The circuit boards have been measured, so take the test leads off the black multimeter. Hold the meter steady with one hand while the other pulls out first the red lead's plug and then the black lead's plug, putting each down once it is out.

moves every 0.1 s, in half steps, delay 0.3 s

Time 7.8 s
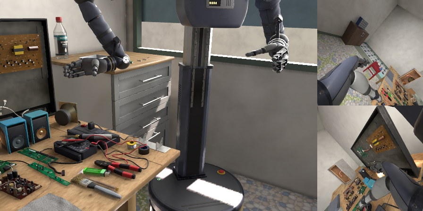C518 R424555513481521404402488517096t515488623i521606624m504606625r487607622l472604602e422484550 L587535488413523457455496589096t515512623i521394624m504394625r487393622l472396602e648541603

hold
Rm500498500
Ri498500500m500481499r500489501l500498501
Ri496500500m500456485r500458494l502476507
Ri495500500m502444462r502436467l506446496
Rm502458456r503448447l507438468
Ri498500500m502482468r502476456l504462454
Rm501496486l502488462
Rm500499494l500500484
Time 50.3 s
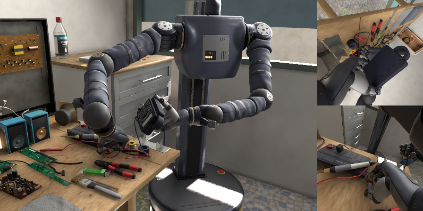C518 R458612458472594521560500580007t518531606i518563608m507543574r490540566l478539560e447547499 L493575463420440494559420512077t517497626i521404626m504406625r487411621l473409609e606584523

R496500502
R493502503
R494502501
R496500499
hold
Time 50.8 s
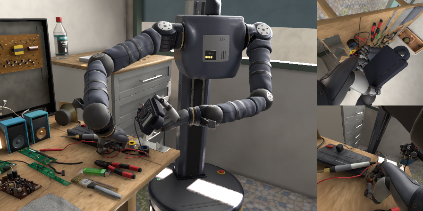C518 R457612458473594521560500580007t518531606i518563608m507543574r490540566l478539560e447547499 L493575463420440494559420512077t517497626i521404626m504406625r487411621l473409609e606584523

hold
Rt500504500i500496500
Rt500505500i500495500
Ri500495500
Ri501495500
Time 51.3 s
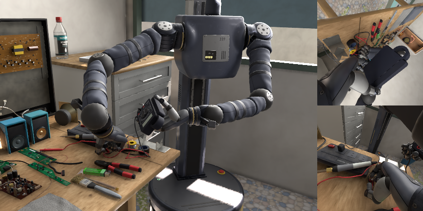C518 R457612458473594521560500580007t518531606i518563608m507543574r490540566l478539560e447547499 L493575463420440494559420512077t517497626i521404626m504406625r487411621l473409609e606584523

Ri500501500
Rt500502500i500501500
hold
Rt500503500
Rt500503500
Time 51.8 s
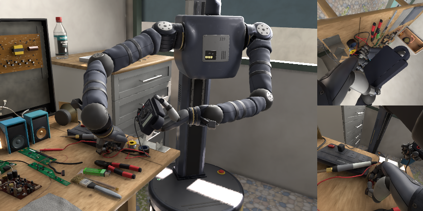C518 R457612458473594521560500580000t518536606i518559608m507543574r490540566l478539560e447547499 L493575463420440494559420512077t517497626i521404626m504406625r487411621l473409609e606584523

hold
Rt500503500
Rt500503500
Rt500504500
Rt500504499
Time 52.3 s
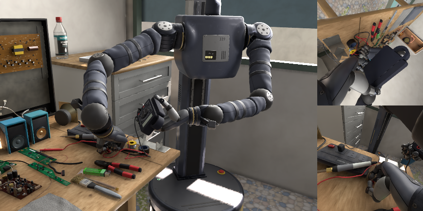C518 R457612458473594521560500580000t518539607i518560608m507543574r490540566l478539560e447547499 L493575463420440494559420512077t517497626i521404626m504406625r487411621l473409609e606584523

Rt500501498i500497499
Rt501504496i501494497m500500498r500500498l501500499
Rt501507495i502491496m500500497r500500497l501500497
Rt501508495m500500497
Ri501492496m500500497r500500497l501500497
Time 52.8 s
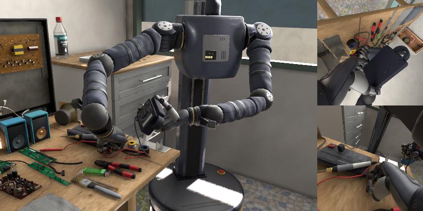C518 R457612458473594521560500580000t518540607i518560608m507543574r490540566l479539559e447547499 L493575463420440494559420512077t517497626i521404626m504406625r487411621l473409609e606584523

Rm500500497r500500497l501500497
Rm500500497
Rm500500497r500500497l500500498
Rm500500497l500500498
hold
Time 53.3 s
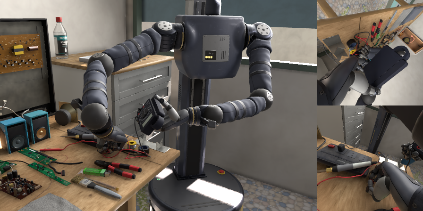C518 R457612458473594521560500580000t518540606i518559608m507544569r490540561l480539555e447547499 L493575463420440494559420512077t517497626i521404626m504406625r487411621l473409609e606584523

Rm500500497r500501498l500501498
R500498500
R503490499498510499500
R507482497497522498500m500501498r499501499l500501499
R513476494497526498500
R522474493498526499500l500501499
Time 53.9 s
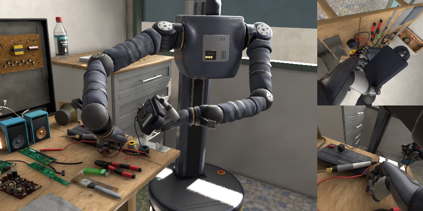C518 R457612458473594521561500579000t518540606i518559608m507544564r491541558l479540552e447547499 L493575463420440494559420512077t517497626i521404626m504406625r487411621l473409609e606584523

R528486490498526499500r500501499
R529504488498526496500
R522518493498526496500r500501499
R512524496497526498500r500501499
R506520499498526499500
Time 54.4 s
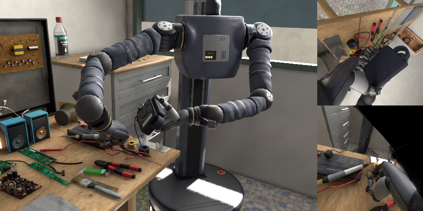C518 R462607456480595524578501563000t518540606i518559608m507545562r490542556l478541551e446547500 L493575463420440494559420512077t517497626i521404626m504406625r487411621l473409609e606584523

R500512500498524499500r500501500
R500506500498514499500t500503497i501496497m500500503r500499502l500499501
Rt500495500i500501499m500499506r500498506l501499505
R502500501t500489501i500506499m500497509l501497506
Rt500488502i499507500m499499508r500499508l500499507
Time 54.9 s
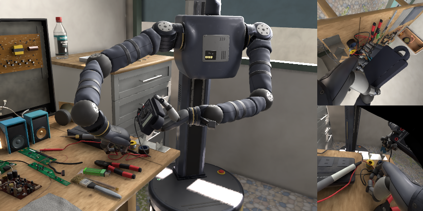C518 R465612455487595527590500543000t518540606i518559608m507545562r490543556l478541551e444548503 L493575463420440494559420512077t517497626i521404626m504406625r487411621l473409609e606584523

Rm499501506l500499504
Rt500497500r500499503l500500503
Rt500500499r500500501
Ri500499500m500500501
hold
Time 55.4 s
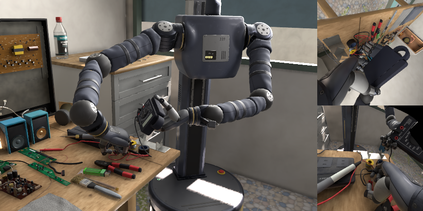C518 R465612455487596527590500543012t518528607i517566607m506544574r490540566l479539559e444548503 L493575463420440494559420512077t517497626i521404626m504406625r487411621l473409609e606584523

hold
hold
hold
hold
R496484502497506483500
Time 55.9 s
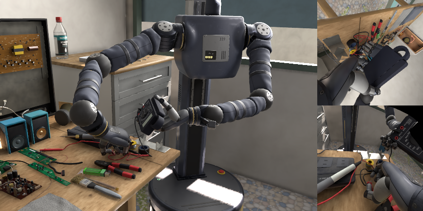C518 R465612455487596527590500543011t518529606i517565608m506543574r490540566l479539560e444548503 L493575463420440494559420512077t517497626i521404626m504406625r487411621l473409609e606584523

R492468504494510465500
R488452507494512458500
R493440510494510458500e474482526
R498428511493510460500e470474531
R505424511495512461500
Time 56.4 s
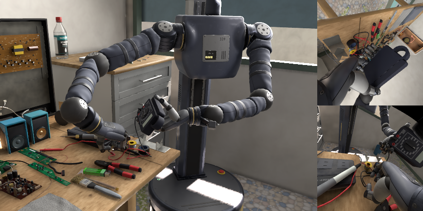C518 R464606455509597524591483538011t518529606i518565608m506543574r490540566l479539560e440547506 L493575463420440494559420512077t517497626i521404626m504406625r487411621l473409609e606584523

R511422512496512459500
R517424514494510458500
R526428515494510458500
R531434515495510461500
R532454514498508467500
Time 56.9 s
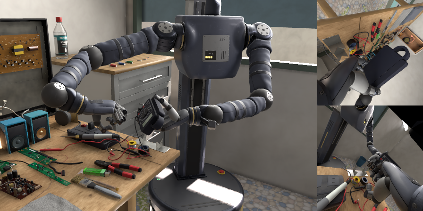C518 R468584458549586514580449531011t518529606i518565608m506543574r490540566l479539560e433541515 L493575463420440494559420512077t517497626i521404626m504406625r487411621l473409609e606584523

R529472510498506474500
R531482508499506480500 L500500500
R531484508498506482500e495516516
R526492508497506476500e502548523
R521504509495508471500e508570524
